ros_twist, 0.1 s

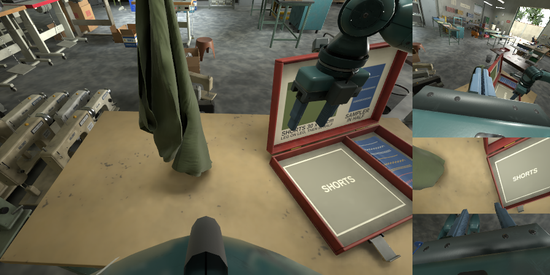R 425 -224 349, 1 1 -100, 18 -98 -1, 59. L 502 105 630, 69 -70 -17, -71 -70 0, 4. Base. Head 0 45. Camera 111 0 616, 71 0 -71, 0 -100 0

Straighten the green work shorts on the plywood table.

right_twist: {linear: {x: 0.003, y: 0.000, z: 0.068}, angular: {x: 0.00, y: 0.00, z: 0.00}}
right_gripper: {position: 0.059}
left_twist: {linear: {x: -0.004, y: 0.008, z: 0.066}, angular: {x: 0.00, y: 0.00, z: 0.00}}
left_gripper: {position: 0.000}
cmd_vel: {linear: {x: 0.000, y: 0.000}, angular: {z: 0.00}}
head: {pan: 0.00, tilt: 0.00}
